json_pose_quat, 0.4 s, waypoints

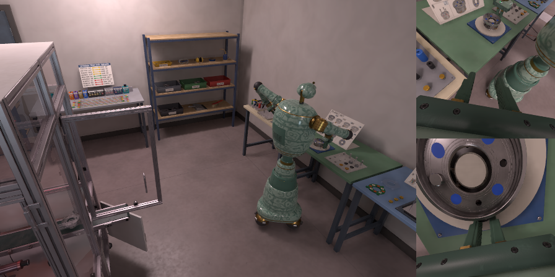R 432 -41 881, 0 2 -100, 100 0 0, 15. L 184 463 1078, 38 -66 -65, -86 -51 0, 40. Base. Camera -1528 -1557 2198, 35 80 -49, 92 -40 0
{"right": {"position": [0.432, -0.041, 0.881], "rotation": [0.009, -0.706, -0.709, -0.007], "gripper": 0.015}, "left": {"position": [0.184, 0.463, 1.078], "rotation": [0.210, 0.787, -0.451, 0.364], "gripper": 0.040}, "base": [0.000, 0.000, 0.000]}

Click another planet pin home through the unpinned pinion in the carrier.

{"right": {"position": [0.432, -0.032, 0.881], "rotation": [0.065, -0.703, -0.706, -0.063]}, "left": {"position": [0.184, 0.463, 1.079]}, "base": [0.000, 0.000, 0.001]}
